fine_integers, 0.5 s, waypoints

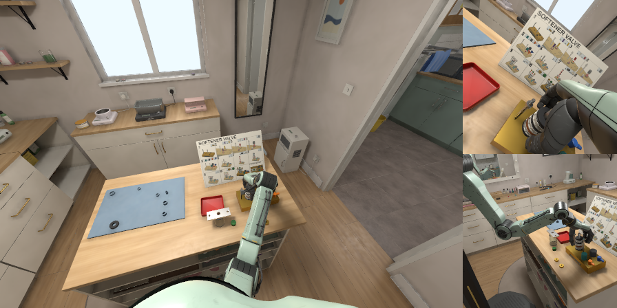R 474 -413 98, 0 0 -100, 95 -31 0, 66, tips 19 13 149, 27 99 151, 5 99 150, -16 99 145. Camera 67 -45 860, 63 -40 -67, -54 -84 -1
47380,-41265,9820,-25425,-18366,7,6621,1937,1340,14887,2725,9873,15054,479,9867,14998,-1577,9921,14540

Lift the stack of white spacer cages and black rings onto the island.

47318,-41233,9423,-25472,-18381,10,5705,1937,2040,14887,2725,9473,15054,479,9367,14998,-1577,9421,14540
